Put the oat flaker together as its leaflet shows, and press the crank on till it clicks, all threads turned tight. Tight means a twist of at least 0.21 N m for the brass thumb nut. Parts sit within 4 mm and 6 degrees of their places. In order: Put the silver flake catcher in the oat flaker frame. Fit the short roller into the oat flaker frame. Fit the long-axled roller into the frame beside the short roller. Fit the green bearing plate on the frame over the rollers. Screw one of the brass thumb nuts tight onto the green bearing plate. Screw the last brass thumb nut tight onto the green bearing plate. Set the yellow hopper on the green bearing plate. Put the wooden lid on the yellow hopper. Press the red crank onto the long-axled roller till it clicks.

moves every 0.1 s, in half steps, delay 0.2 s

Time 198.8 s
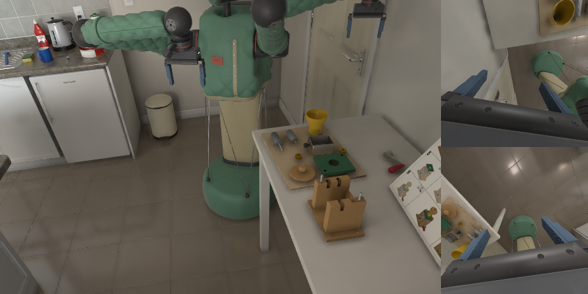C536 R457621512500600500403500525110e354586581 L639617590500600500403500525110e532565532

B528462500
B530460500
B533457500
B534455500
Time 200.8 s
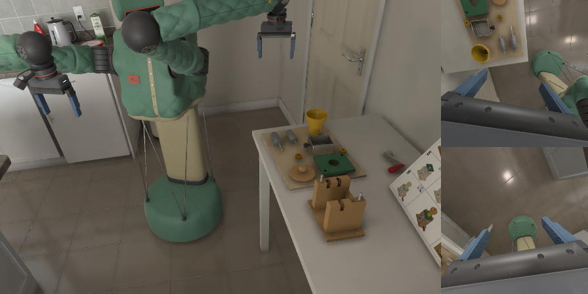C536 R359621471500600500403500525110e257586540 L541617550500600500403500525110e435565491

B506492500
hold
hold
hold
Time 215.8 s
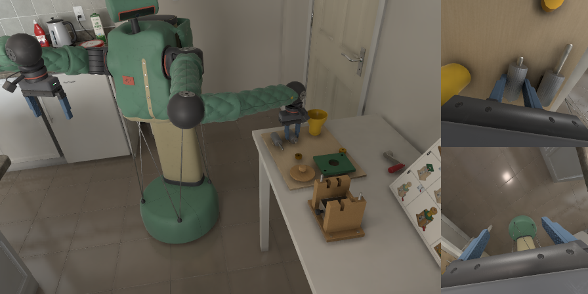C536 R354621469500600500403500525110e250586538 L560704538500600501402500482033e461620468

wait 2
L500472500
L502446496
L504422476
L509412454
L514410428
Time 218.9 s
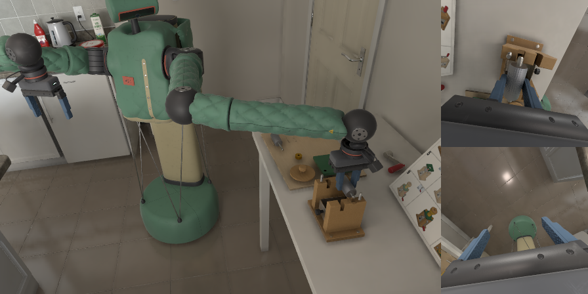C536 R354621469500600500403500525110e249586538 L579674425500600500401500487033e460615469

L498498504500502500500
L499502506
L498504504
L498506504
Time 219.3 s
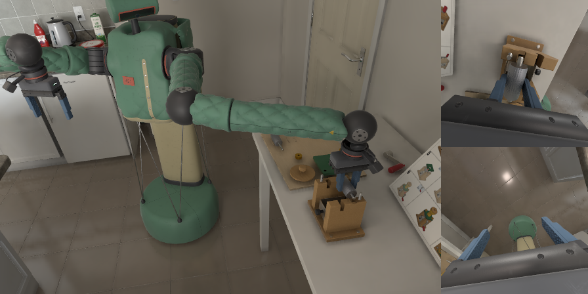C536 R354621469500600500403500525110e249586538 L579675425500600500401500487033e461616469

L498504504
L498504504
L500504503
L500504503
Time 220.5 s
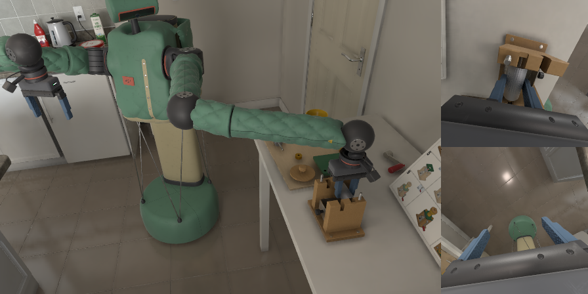C536 R354621469500600500403500525110e249586538 L579683425500600501401500488033e461619468

hold
L500494503
hold
hold
hold
L500496503500500500513
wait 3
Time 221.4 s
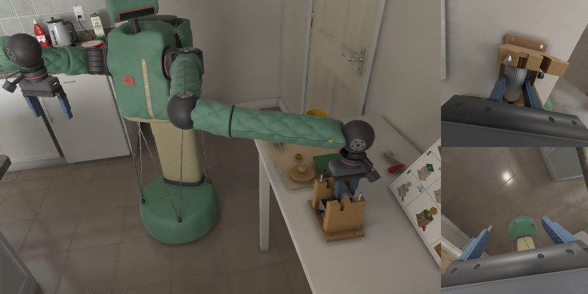C536 R354621469500600500403500525110e249586538 L579683425500600501401500488033e461620468

L497496502
hold
L497486502
L498464504
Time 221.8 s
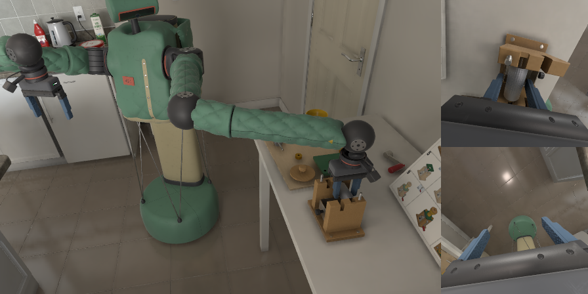C536 R354621469500600500403500525110e249586538 L579683426500600501401500487046e461620468

L498438507498500501506
L491418517
L483412539500500500500
L472422574
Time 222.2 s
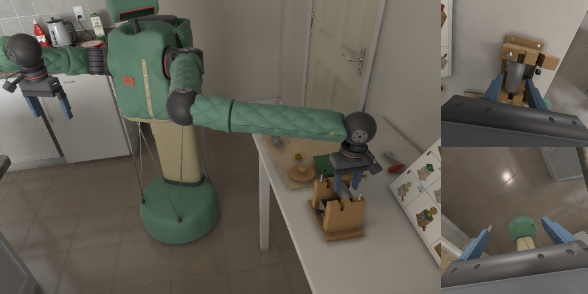C536 R354621469500600500403500525110e249586538 L579675426499600500401499488047e461616469

L465444604500498500500
L460466624
L462488632
L462502632503498500500
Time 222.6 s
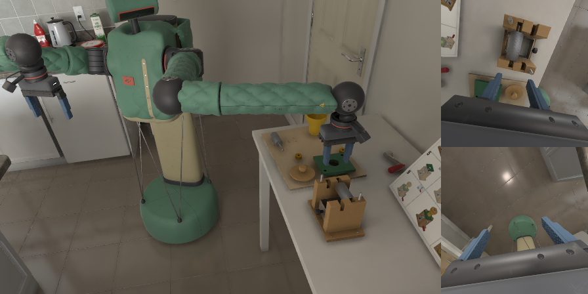C536 R354621469500600500403500525110e249586538 L573660443500600500401500487052e452607470

L462514632
L459522632e458504502
L462528630500498500500e466506502
L460534629
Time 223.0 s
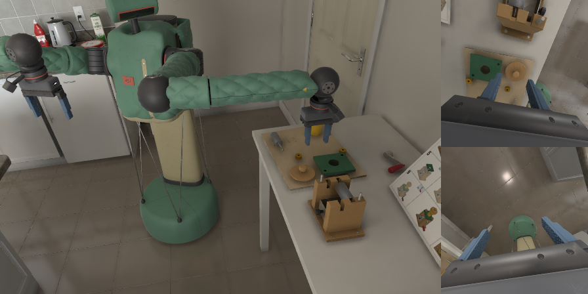C536 R354621469500600500403500525110e250586538 L565662470500600500401500486052e441605471

L461540628503498500500
L460546626
L459550622
L459554619501498502500
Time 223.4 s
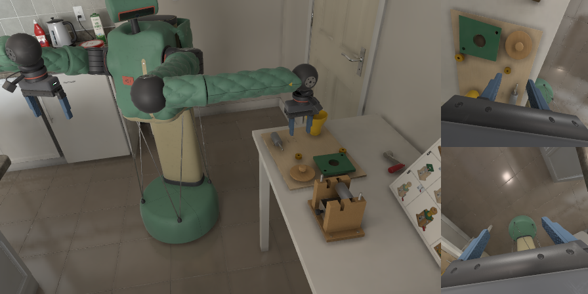C536 R354621469500600500403500525110e250586538 L557670497500600500401500485052e436605471

L460558616
L460562611502498499500e503532495
L464558595502498499500
L470544572
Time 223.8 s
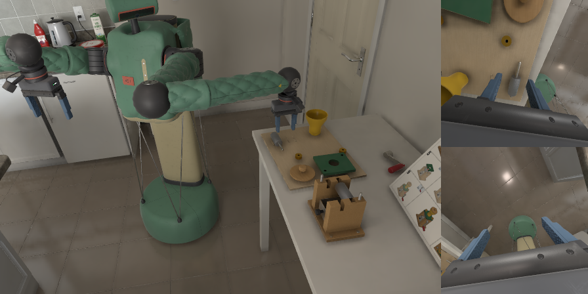C536 R354621469500600500403500525110e250586537 L548682521499600500401499484052e437609470

L481526546
L490510523
hold
hold
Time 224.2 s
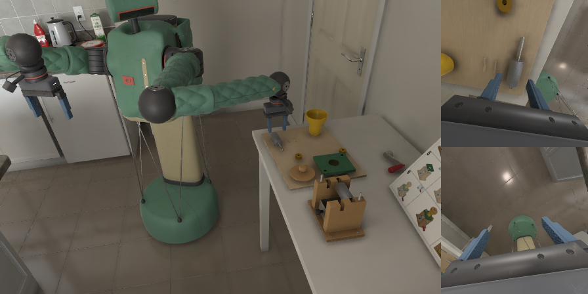C536 R354621469500600500403500525110e250586537 L543691534500600500401500483052e440613469

L500512503
L500528503500498500500
L501538502
L500538500
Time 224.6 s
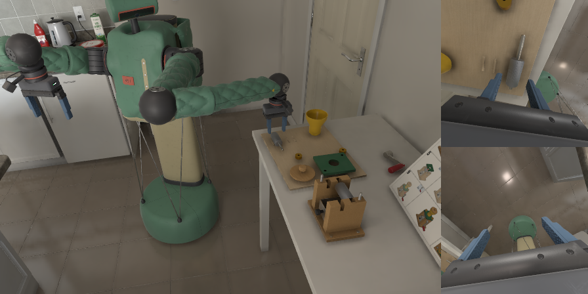C536 R354621469500600500403500525110e250586537 L543694535500600501402500483052e440615469

L500534503
L498526504
L498512504
hold
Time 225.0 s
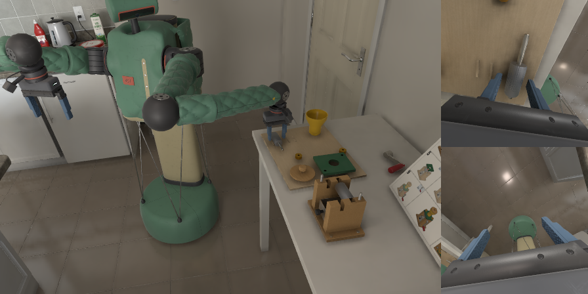C536 R354621469500600500403500525110e250586537 L543702534500600501402500482052e442620468

hold
L498496501499500498468
hold
hold
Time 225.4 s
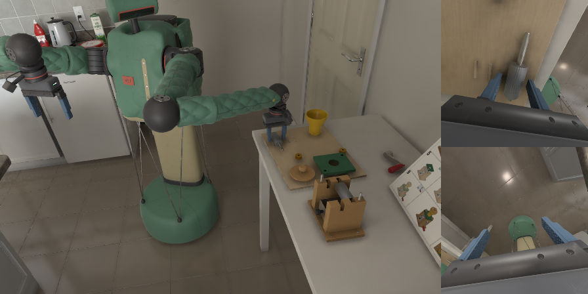C536 R354621469500600500403500525110e250586537 L543703535500600501402500482052e442621468

L501498502
hold
hold
L500498503
hold
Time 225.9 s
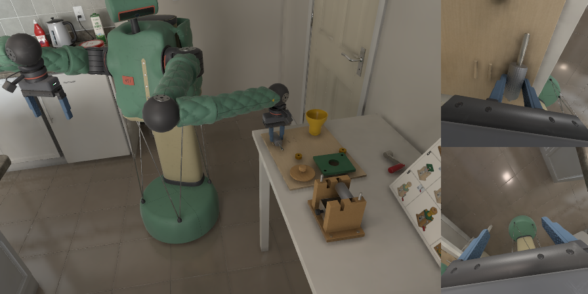C536 R354621469500600500403500525110e250586537 L543703534500600500402500482033e442621468

hold
L501472502
L503444498
L511416478501500492500
L521398455502500483500
L530396428504502476500
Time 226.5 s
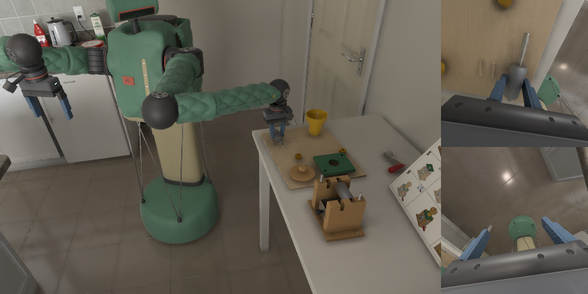C536 R354621469500600500403500525110e250586537 L544696533501600500402501482033e441618468

L535408409503502475500
L537424396502502473500e426518513
L541434391502502473500e436530510
L540442389503502475500e445538508
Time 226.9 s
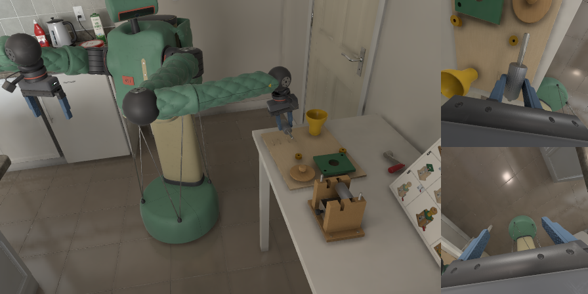C536 R354621469500600500403500525110e250586538 L551677517518598503403518483033e427615471

L539446382503502475500e457544506
L536452382503502475500e470552504
L537458379502502473500e478556502
L537466376503502472500e486560501
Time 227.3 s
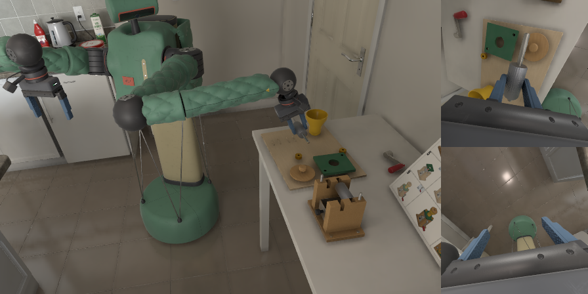C536 R354621469500600500403500525110e250586537 L559666492535593505408536485033e418621472

L534474376504502473500
L532480373503502475500
L530488377503502475500
L525504378503502475500
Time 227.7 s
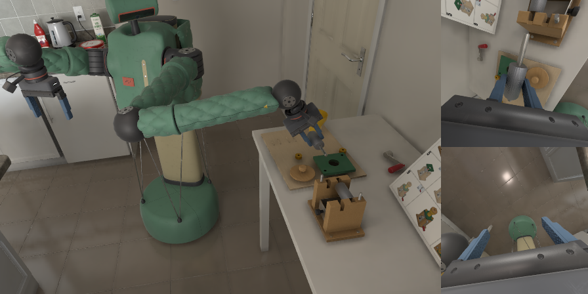C536 R354622469500600500403500525110e250587538 L566660468550586508415551487033e415631472

L521518379502502473500
L512540386502502473500
L502554406504502476500e513592510
L497552436503500482500
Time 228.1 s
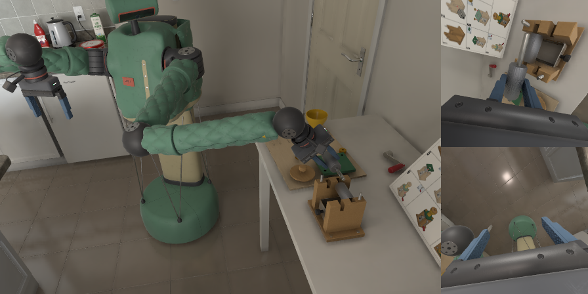C536 R354621469500600500403500525110e250586538 L572663437567573509427568490033e418646472

L496540463502500486500
L497520490
L498502501
hold
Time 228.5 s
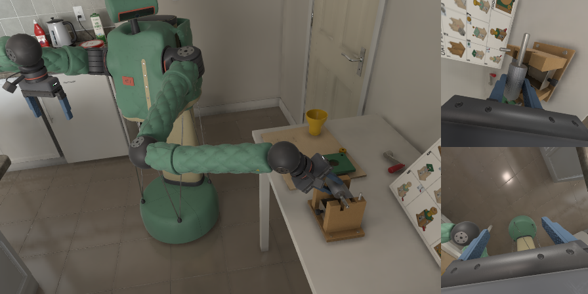C536 R354622469500600500403500525110e250586538 L571674424575565511436576492033e420661474

hold
hold
L497498502
L498502504500502497500
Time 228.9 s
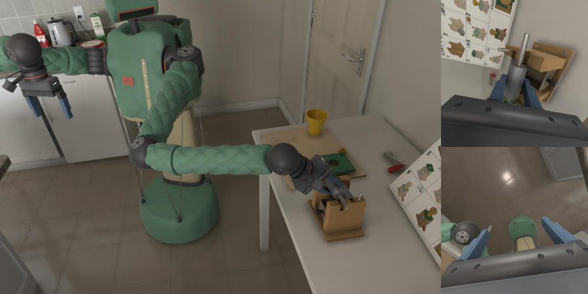C536 R354621469500600500403500525110e250586538 L571674424575565510436576491033e419662474

L498504504
L498504504
L497504502
L497506502
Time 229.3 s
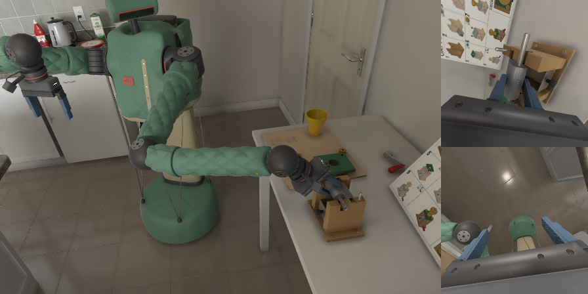C536 R354621469500600500403500525110e250586538 L571675424576564510436577492033e419663474

L497506502
L498506504
L498504504
L498504504
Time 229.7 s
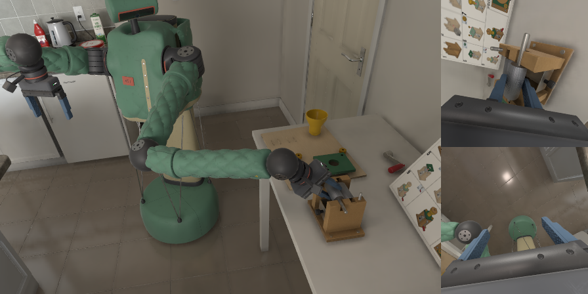C536 R354621469500600500403500525110e250586538 L571678424576564510436577492033e419665475

L498504501
L498504501
L498504504
L498500504
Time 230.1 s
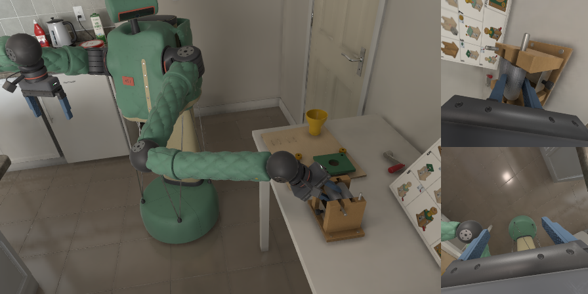C536 R354621469500600500403500525110e250586538 L571681424576564510436577492033e419666475

hold
hold
L500498503500500500511
hold
hold
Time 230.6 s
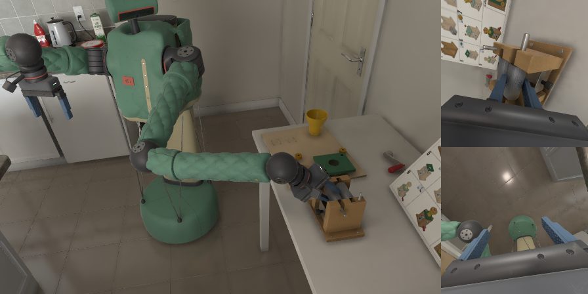C536 R354621469500600500403500525110e250586538 L571682425576564510437577492033e419667475

hold
L487486500
L469470499
L452452500502502503506
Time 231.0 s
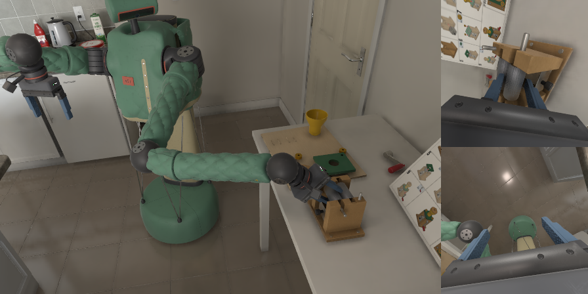C536 R354621469500600500403500525110e250586538 L571682425576564510437577492044e419668475

L444438506507508509500
L450434524517518518500
L467438552527530527500
L491456579533540535500
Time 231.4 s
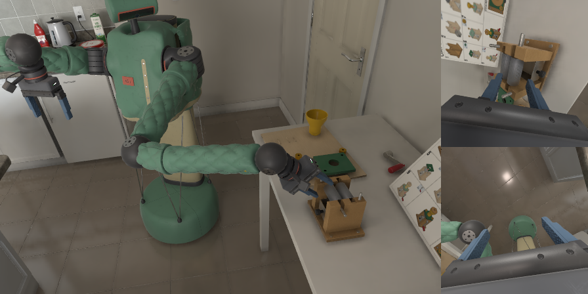C536 R354621469500600500403500525110e250586538 L561672425574567509433574498050e412662476

L516482600534548539500
Re505510491 L535508605534552539500e540408483
L547524604531556539500
L553536593526556538500
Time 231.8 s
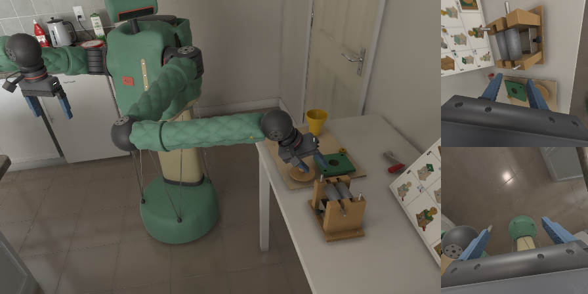C536 R354621469500600500403500525110e250586537 L561666442557582506422551536050e410641474

L558542589524560540500
L559546584520562538500
L564550580516564539500
L565552569509562537500
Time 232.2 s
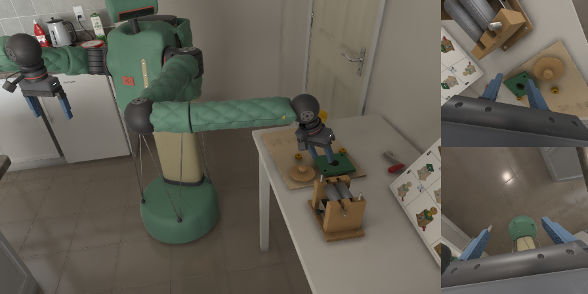C536 R354621469500600500403500525110e250586537 L573674461533594504437519575050e427623470

L569552560506562536500
L558546544502554529500
L546534529499542521500
L525516516497524512500
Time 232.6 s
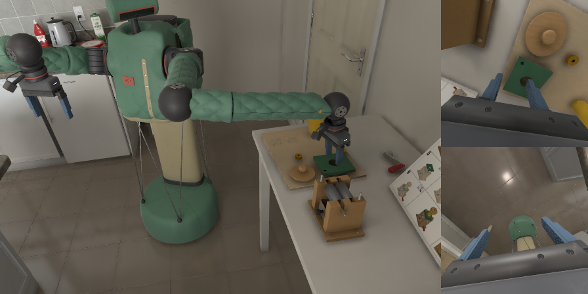C536 R354621469500600500403500525110e250586538 L585685474511599501469502595050e455613469

L508502507
L500496503500502500500
hold
hold
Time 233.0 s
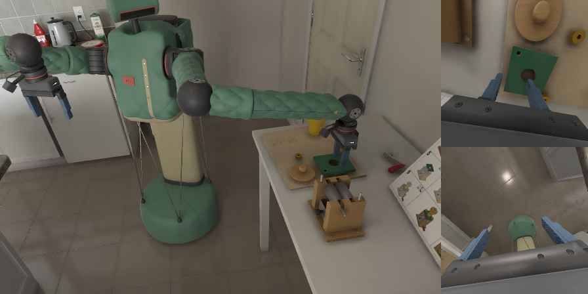C536 R354621469500600500403500525110e249586538 L592691477500600499489501599050e470610471

L500512503
L500528503502500499500
L498538504
L497538502
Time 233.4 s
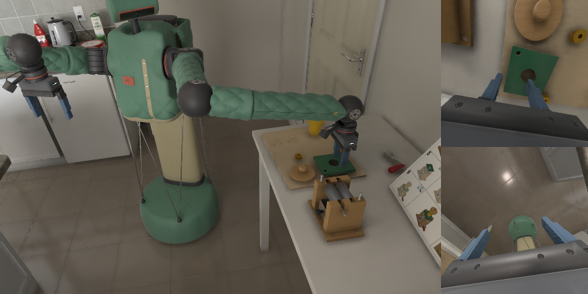C536 R354621469500600500403500525110e249586538 L592693478500600500489500599050e470611471

L497532502
L500524503
L500512503
L500502503
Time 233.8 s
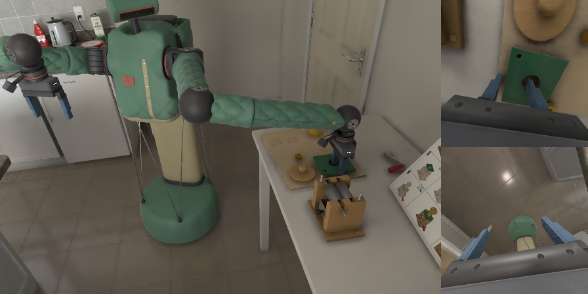C536 R354621469500600500403500525110e249586538 L592700478500600500489500599050e470616470

hold
L498496504500500500470
hold
L498496501
hold
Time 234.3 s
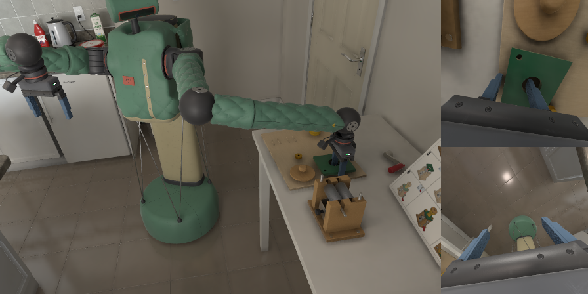C536 R354621469500600500403500525110e249586538 L592703478500600500489500599047e471617470

hold
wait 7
L498472501
L496446498500502500500
L492420486500522500500
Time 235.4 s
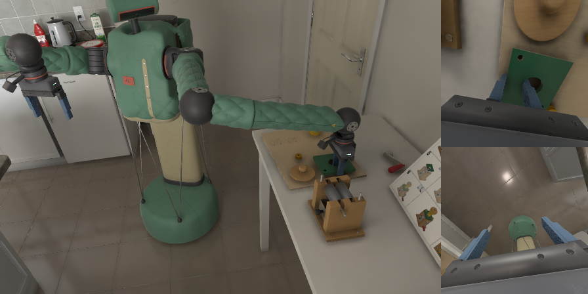C536 R354621469500600500403500525110e249586538 L592703478500600500489500599034e471617470

L486406473500544500500
L481400457500560500500
L475402443500566500500
L468410428500570500500
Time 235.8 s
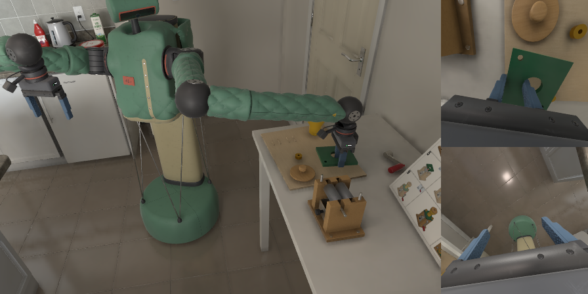C536 R354621469500600500403500525110e249586538 L591689474500600500505500600034e467609470

L465422421500568500500
L461438416500566500500
L457446407499570498500
L452466405499568498500
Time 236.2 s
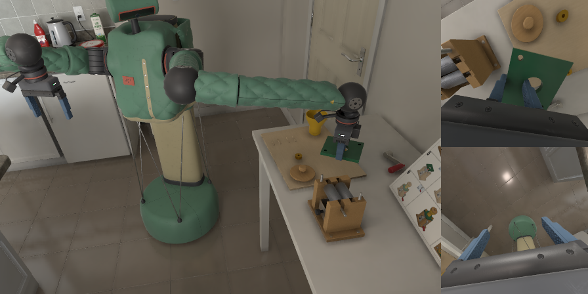C536 R354621469500600500403500525110e249586538 L586673462500600500547500588034e461599472

L449478400500568500500e476494501
L447496407502564499500
L447508417499560498500
L457512440499546498500
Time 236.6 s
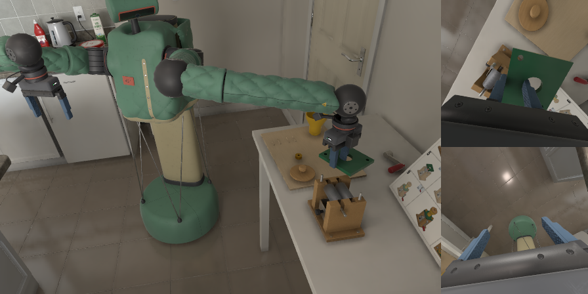C536 R354621469500600500403500525110e249586538 L575664438500600500588500548034e455593473

L470510462500532500500
L486504486500516500500
hold
hold
